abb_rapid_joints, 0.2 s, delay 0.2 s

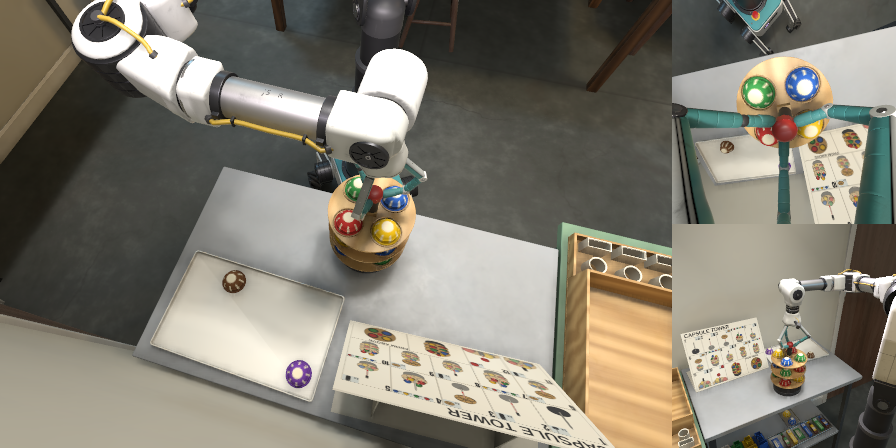R joints 73 51 -79 108 -101 91 -141, 451 -173 232, 0 0 -100, 96 28 0, 26, tips 0 -18 166, 17 11 166, -17 10 167. Torso joints 489. Base. Camera 764 -328 879, -40 10 -91, 27 96 -1
MoveAbsJ [72.7,51.0,-78.8,107.8,-101.3,91.4,-140.9], vmax, fine, tool0;
g_MoveTo 26.3;
Set_thumb [0.0,-18.5,166.2];
Set_index [17.2,10.9,166.2];
Set_middle [-17.2,9.9,166.8];
Set_torso [489.4];
Set_base [0.0,0.0,0.0];

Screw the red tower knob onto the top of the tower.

MoveAbsJ [72.0,50.8,-78.0,107.7,-101.5,91.7,-128.5], vmax, fine, tool0;
g_MoveTo 11.5;
Set_thumb [0.0,-11.1,162.8];
Set_index [5.7,5.3,160.4];
Set_middle [-5.7,2.9,160.8];
